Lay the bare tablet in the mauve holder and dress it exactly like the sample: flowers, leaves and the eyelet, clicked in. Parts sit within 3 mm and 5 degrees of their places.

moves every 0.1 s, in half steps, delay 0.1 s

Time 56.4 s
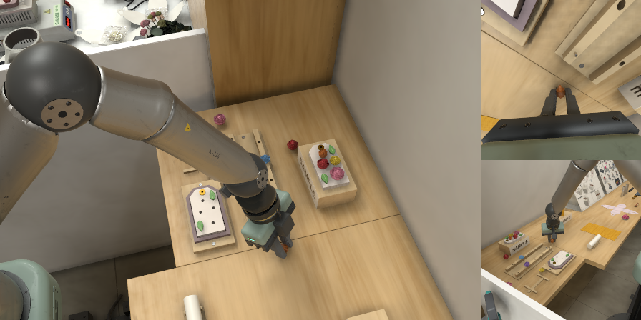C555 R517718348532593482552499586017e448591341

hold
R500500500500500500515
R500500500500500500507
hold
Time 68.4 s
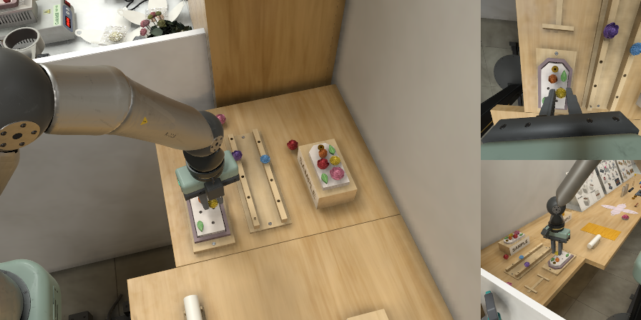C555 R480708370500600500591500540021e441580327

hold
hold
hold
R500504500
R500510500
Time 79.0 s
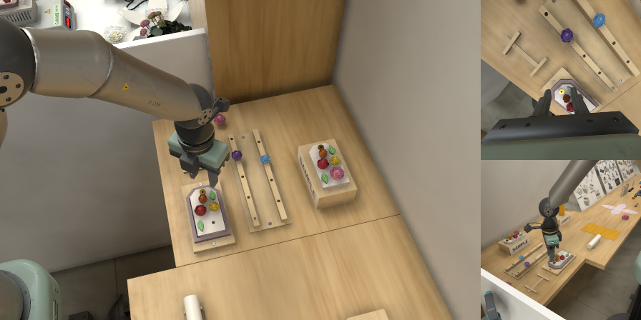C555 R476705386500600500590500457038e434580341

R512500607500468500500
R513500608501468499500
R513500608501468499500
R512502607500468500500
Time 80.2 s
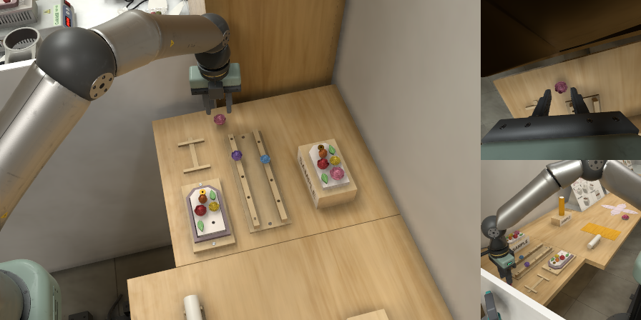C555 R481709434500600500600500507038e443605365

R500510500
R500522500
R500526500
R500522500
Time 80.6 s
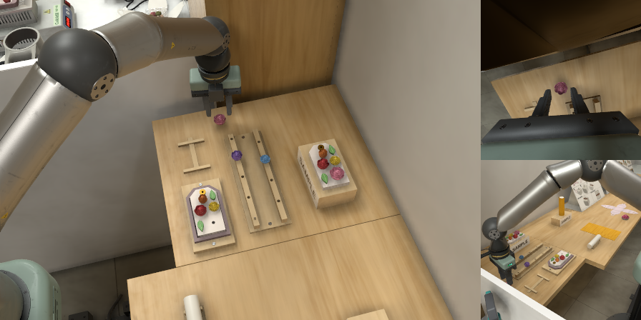C555 R481711434500600500600500507038e444606366

R500520500
R500518500
R500510500
hold
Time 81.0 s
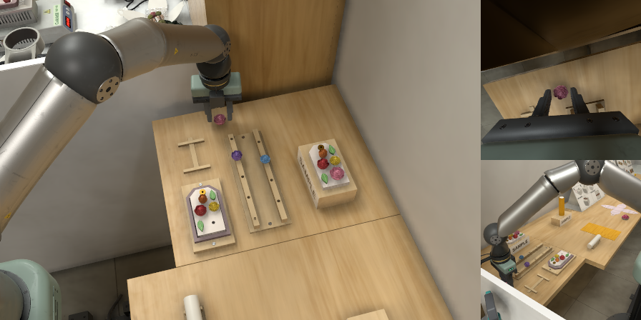C555 R481716434500600500600500507038e445609367

hold
R500500500500500500480
hold
hold
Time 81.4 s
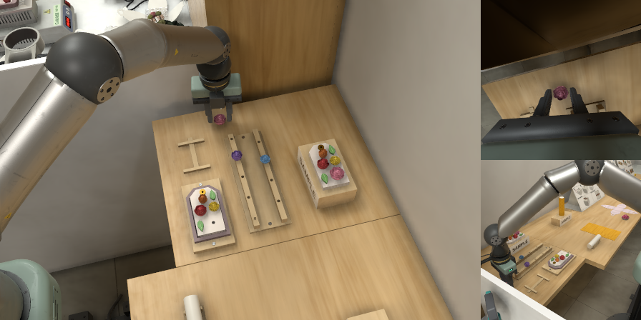C555 R481716434500600500600500507029e445609367

hold
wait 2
R500484500
R500466500
R499448493
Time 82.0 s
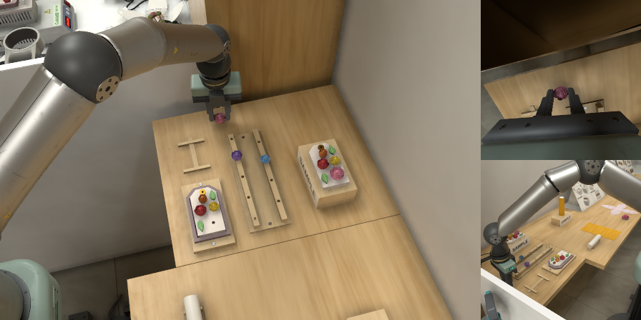C555 R481714434500600500600500507028e444608367

R500442482
R500448455
R500462428
R499480402
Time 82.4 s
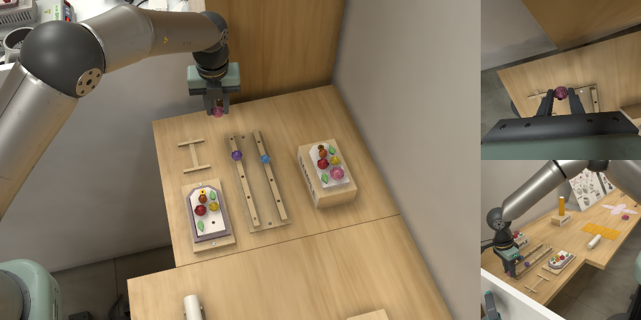C555 R481703429500600500600500507028e442599361

R498494387
R497500379e493450426
R497500379
R497500379
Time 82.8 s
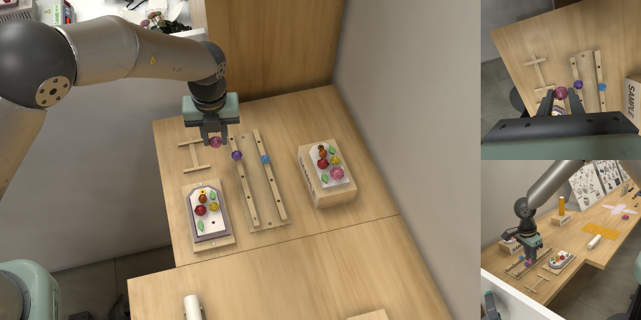C555 R481701401500600500600500507028e440587346

R497500379
R499500381
R498502387
R500512406
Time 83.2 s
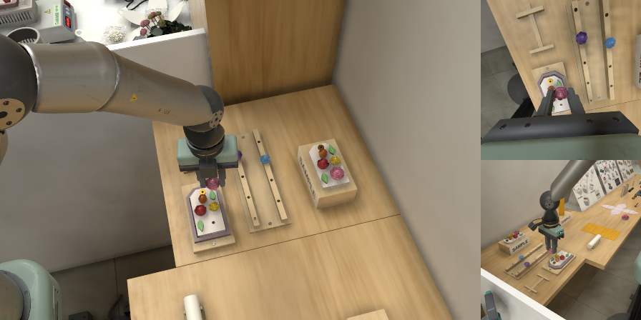C555 R481701375500600500600500507028e436578331

R498522432
R501528462
R500528484
R499518496
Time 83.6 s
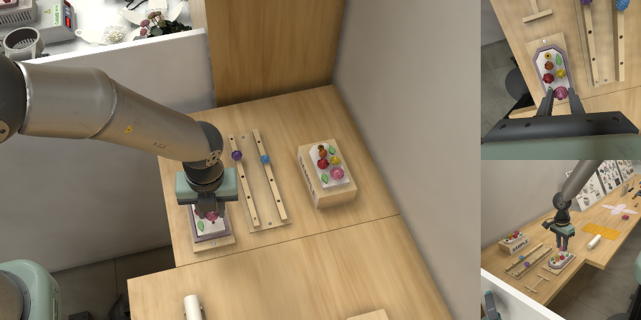C555 R480705362500600500600500507028e437576325

R500506500
hold
hold
R500502500
R501506501
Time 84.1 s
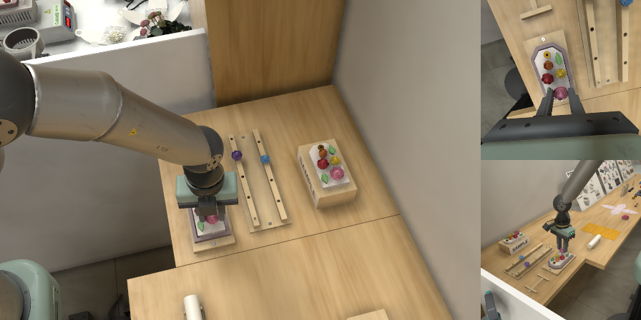C555 R480708362500600500600500507028e438577326

R501508501
R500508500
R500510500
R500510500
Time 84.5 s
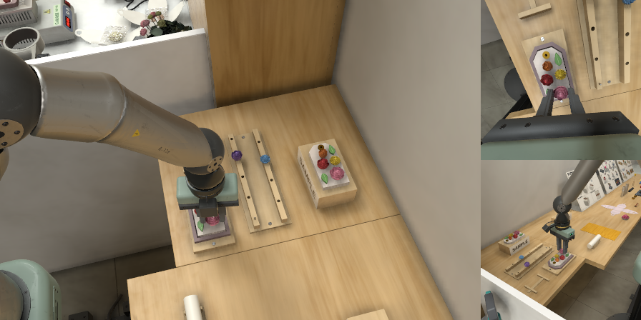C555 R481709362500600500600500507028e439578326

R500508500
R500508500
R500506500
hold
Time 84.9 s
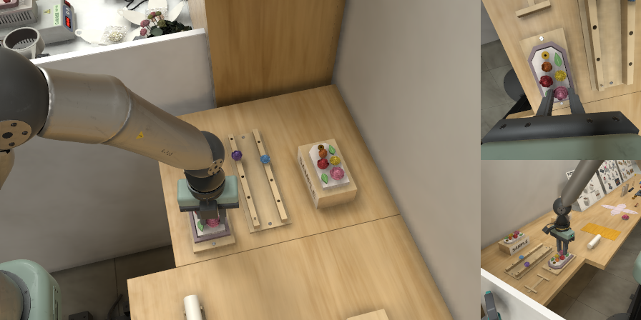C555 R481711362500600500600500507028e440579327

hold
hold
R500500500500500500514
R500500500500500500507
hold
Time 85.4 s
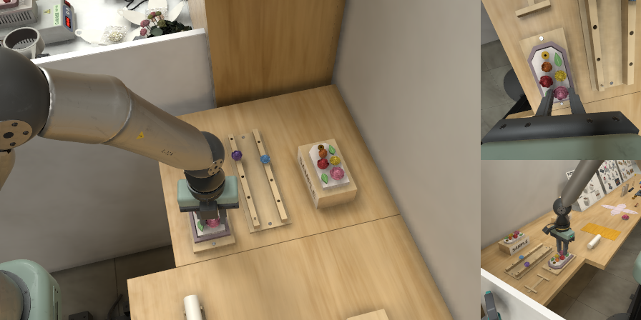C555 R481711362500600500600500507042e440579327

hold
hold
hold
R500486500
R500470500
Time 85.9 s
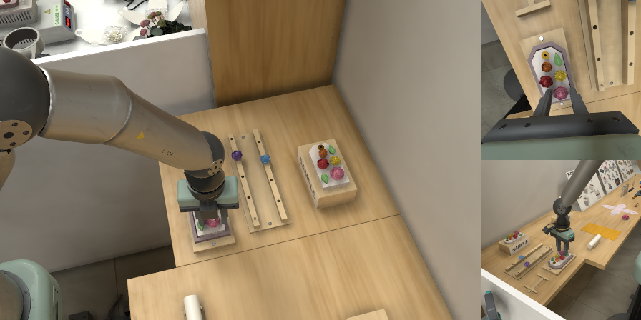C555 R481711362500600500600500507035e440579327

R499456501
R498444504500502500525e470476478
R498434510
R498430515
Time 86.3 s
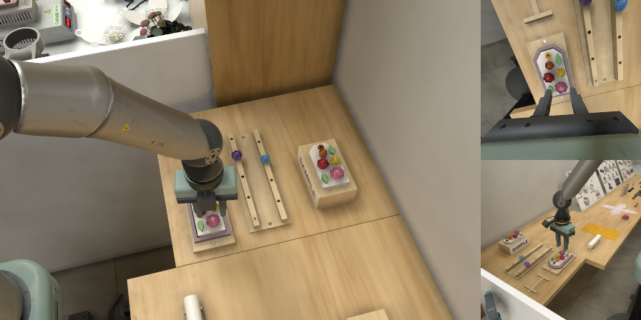C555 R480702362500600500600500507047e435575324

R494424524
R493422528
R494440524
R498464515
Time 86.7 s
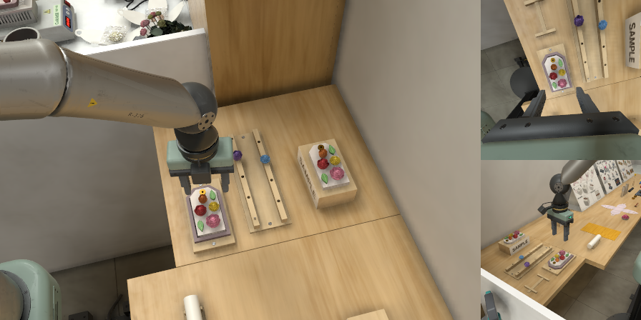C555 R479685367500600500600500506060e425569322

R498484507
hold
hold
hold
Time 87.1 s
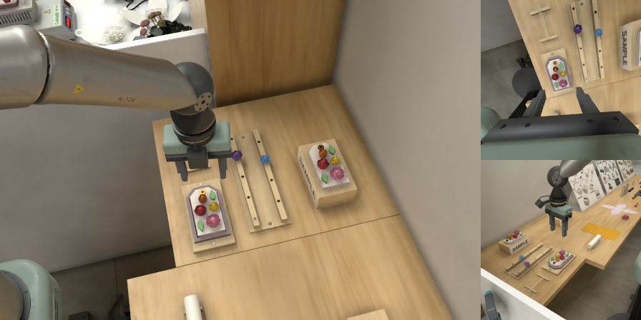C555 R479680369500600500600500506060e423568322

hold
hold
hold
hold
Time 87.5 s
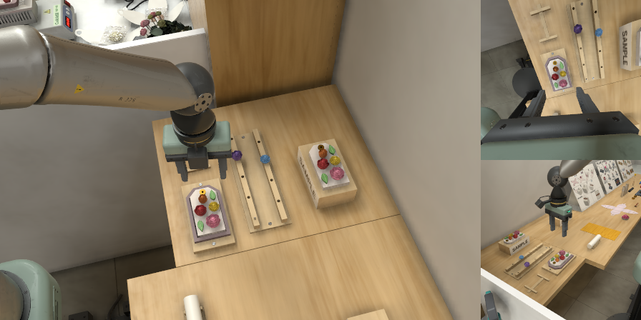C555 R479680369500600500600500506060e423568322

hold
hold
hold
hold
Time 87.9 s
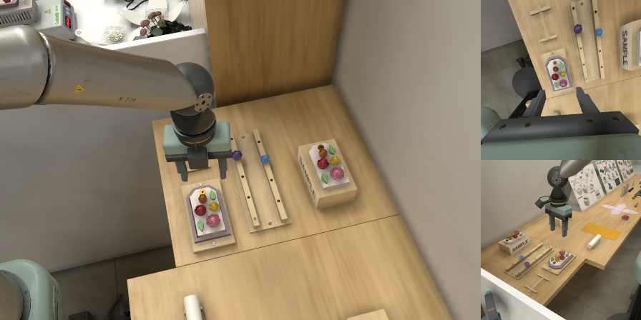C555 R479680369500600500600500506060e423568322

done
